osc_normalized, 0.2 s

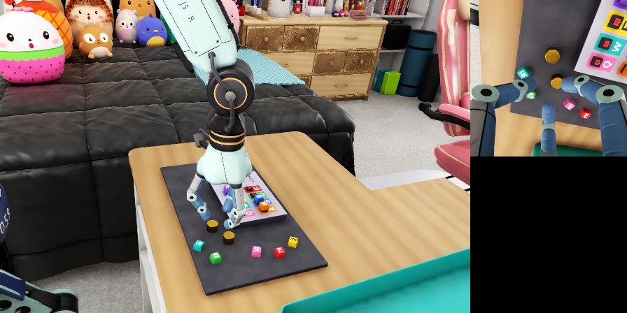R 434 -126 78, -1 1 -100, 97 -26 -1, 36, tips 0 -26 146, 22 13 146, -22 13 146. Base. Camera 240 -656 517, 33 81 -49, 94 -34 7

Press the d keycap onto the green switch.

[-0.094, -0.184, -0.068, -0.002, 0.005, 0.308, 0.49, 0.000, 0.000, 0.000, 0.000, 0.000, 0.000, 0.000, 0.000, 0.000, 0.000, 0.000, 0.000]
